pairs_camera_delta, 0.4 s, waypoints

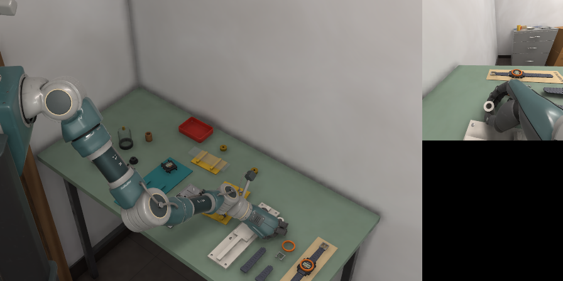R 210 258 1808, 49 24 84, 68 50 -54, 20, tips 15 29 124, 24 64 125, 6 63 125, -10 40 65, -22 39 58. Base. Camera 2241, -2 -73 -68

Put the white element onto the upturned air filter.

position x=-7 y=-12 z=-6 rotation rx=-0.2 ry=-0.8 rz=-0.6 grip=-16 thumb thumb_x=+1 thumb_y=+13 thumb_z=-3 index index_x=-1 index_y=-7 index_z=-2 middle middle_x=+0 middle_y=-4 middle_z=-2 ring ring_x=+0 ring_y=+0 ring_z=-5 little little_x=+1 little_y=+0 little_z=-3 | base forward=+0 left=+0 turn_left=+0.0
